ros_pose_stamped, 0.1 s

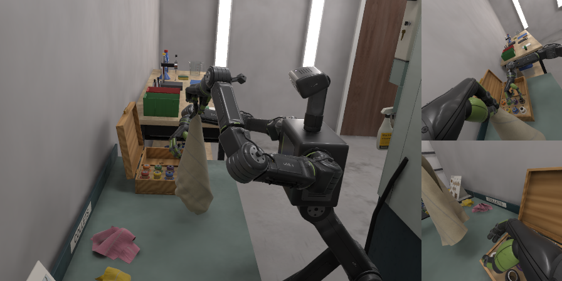R 478 -202 172, -35 61 -71, 86 50 1, 36, tips 15 22 124, 24 72 125, 6 72 125, -10 40 66, -22 39 59. L 434 -16 420, 8 -32 -94, -41 85 -32, 0, tips 14 -42 124, 22 -45 124, 6 -47 126, -10 -43 56, -22 -42 51. Base. Camera 484 1286 792, -7 -93 -35, -100 5 7
right_pose: {position: {x: 0.4778, y: -0.2022, z: 0.1724}, orientation: {x: -0.460, y: -0.802, z: -0.193, w: 0.328}}
right_gripper: {position: 0.0357}
right_thumb: {thumb_x: 0.0152, thumb_y: 0.0215, thumb_z: 0.1242}
right_index: {index_x: 0.0237, index_y: 0.0721, index_z: 0.1253}
right_middle: {middle_x: 0.0063, middle_y: 0.0723, middle_z: 0.1251}
right_ring: {ring_x: -0.0101, ring_y: 0.0403, ring_z: 0.0661}
right_little: {little_x: -0.0216, little_y: 0.0395, little_z: 0.0592}
left_pose: {position: {x: 0.4339, y: -0.0163, z: 0.4205}, orientation: {x: -0.215, y: 0.963, z: -0.166, w: 0.004}}
left_gripper: {position: 0.0000}
left_thumb: {thumb_x: 0.0139, thumb_y: -0.0418, thumb_z: 0.1240}
left_index: {index_x: 0.0225, index_y: -0.0449, index_z: 0.1239}
left_middle: {middle_x: 0.0061, middle_y: -0.0474, middle_z: 0.1257}
left_ring: {ring_x: -0.0103, ring_y: -0.0425, ring_z: 0.0559}
left_little: {little_x: -0.0219, little_y: -0.0419, little_z: 0.0510}
base: {forward: 0.0000, left: 0.0000, turn_left: 0.000}

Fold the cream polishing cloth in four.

right_pose: {position: {x: 0.4787, y: -0.2046, z: 0.1730}, orientation: {x: -0.468, y: -0.799, z: -0.194, w: 0.324}}
right_gripper: {position: 0.0267}
right_thumb: {thumb_x: 0.0152, thumb_y: 0.0295, thumb_z: 0.1232}
right_index: {index_x: 0.0237, index_y: 0.0691, index_z: 0.1253}
right_middle: {middle_x: 0.0063, middle_y: 0.0693, middle_z: 0.1241}
right_ring: {ring_x: -0.0101, ring_y: 0.0399, ring_z: 0.0653}
right_little: {little_x: -0.0212, little_y: 0.0396, little_z: 0.0592}
left_pose: {position: {x: 0.4397, y: -0.0212, z: 0.4205}, orientation: {x: -0.252, y: 0.953, z: -0.169, w: 0.011}}
left_thumb: {thumb_x: 0.0191, thumb_y: -0.0727, thumb_z: 0.1074}
left_index: {index_x: 0.0182, index_y: -0.0315, index_z: 0.1172}
left_middle: {middle_x: 0.0041, middle_y: -0.0308, middle_z: 0.1154}
left_ring: {ring_x: -0.0106, ring_y: -0.0429, ring_z: 0.0558}
left_little: {little_x: -0.0215, little_y: -0.0419, little_z: 0.0510}
